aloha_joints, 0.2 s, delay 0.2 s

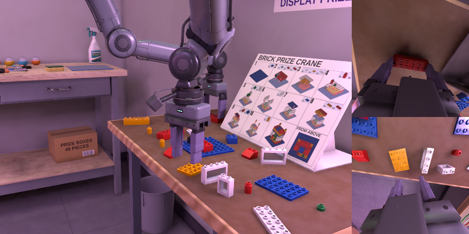R joints 55 43 -101 110 -63 -35 114, 300 -190 63, 0 0 -100, 60 -80 0, 46. L joints 17 1 7 69 12 -86 3, 517 316 31, 0 0 -100, 38 -93 0, 89. Torso joints 573. Base. Camera 148 -866 332, 18 95 -25, 98 -18 1
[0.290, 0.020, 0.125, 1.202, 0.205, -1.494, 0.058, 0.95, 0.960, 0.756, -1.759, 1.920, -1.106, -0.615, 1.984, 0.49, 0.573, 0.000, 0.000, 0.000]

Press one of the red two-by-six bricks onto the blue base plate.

[0.274, 0.022, 0.104, 1.265, 0.216, -1.543, 0.066, 0.84, 0.960, 0.756, -1.759, 1.920, -1.106, -0.615, 1.984, 0.49, 0.573, 0.000, 0.000, 0.000]
